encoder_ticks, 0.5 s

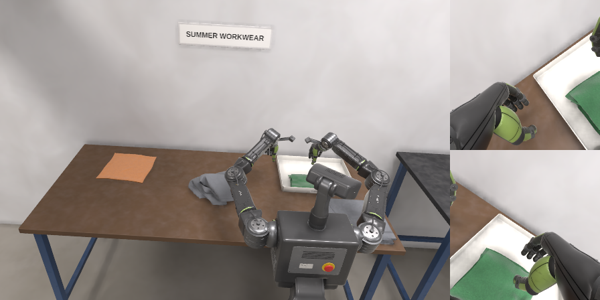R joints 105 27 -85 70 74 -75 47, 649 -134 170, 4 9 -100, 100 -2 4, 41, tips 15 19 125, 21 75 125, 4 75 125, -13 76 121, -28 78 109. L joints 96 18 -67 64 63 -82 40, 656 81 172, 3 -10 -99, -100 7 -4, 41, tips 15 -19 125, 21 -75 126, 4 -75 126, -13 -76 122, -27 -78 109. Torso joints 240. Base. Camera -909 371 1154, 85 -1 -52, 2 -100 5
3247,2356,1085,2845,2890,1193,2586,41,15,19,125,21,75,125,4,75,125,-13,76,121,-28,78,109,3145,2256,1286,2776,2764,1120,2503,41,15,-19,125,21,-75,126,4,-75,126,-13,-76,122,-27,-78,109,240,0,0,2048

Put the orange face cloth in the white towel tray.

3247,2356,1085,2846,2890,1193,2586,42,15,19,125,21,75,125,4,75,125,-13,76,121,-28,78,109,3145,2257,1287,2777,2764,1120,2503,42,15,-19,125,21,-75,126,4,-75,126,-13,-76,122,-27,-79,109,240,6,110,2047
